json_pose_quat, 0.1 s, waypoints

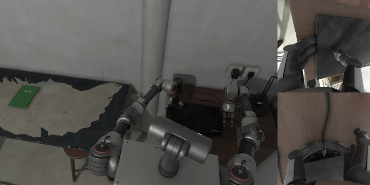R 661 -400 13, -21 -17 -96, -98 3 21, 0, tips 0 -10 129, 23 81 143, 0 6 131, -23 82 143. L 663 -44 28, 0 -29 -96, 0 -96 29, 40, tips 0 30 145, 23 -28 146, 0 -28 146, -23 -28 146. Base. Camera -229 52 1225, 63 12 -76, 19 -98 0
{"right": {"position": [0.661, -0.400, 0.013], "rotation": [0.134, 0.698, -0.704, -0.013], "gripper": 0.000, "thumb": [0.000, -0.010, 0.129], "index": [0.023, 0.081, 0.143], "middle": [0.000, 0.006, 0.131], "ring": [-0.023, 0.082, 0.143]}, "left": {"position": [0.663, -0.044, 0.028], "rotation": [0.145, 0.989, -0.002, 0.001], "gripper": 0.040, "thumb": [0.000, 0.030, 0.145], "index": [0.023, -0.028, 0.146], "middle": [0.000, -0.028, 0.146], "ring": [-0.023, -0.028, 0.146]}, "base": [0.000, 0.000, 0.000]}

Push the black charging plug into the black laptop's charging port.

{"right": {"position": [0.662, -0.398, 0.011], "rotation": [0.134, 0.698, -0.703, -0.015], "thumb": [0.000, 0.014, 0.110], "index": [0.023, 0.080, 0.144], "middle": [0.000, -0.028, 0.097], "ring": [-0.023, 0.080, 0.144]}, "left": {"position": [0.662, -0.043, 0.017], "rotation": [0.137, 0.991, -0.003, -0.002], "gripper": 0.041, "thumb": [0.000, 0.031, 0.146], "index": [0.023, -0.027, 0.147], "middle": [0.000, -0.027, 0.146], "ring": [-0.023, -0.029, 0.147]}, "base": [0.000, 0.000, -0.001]}
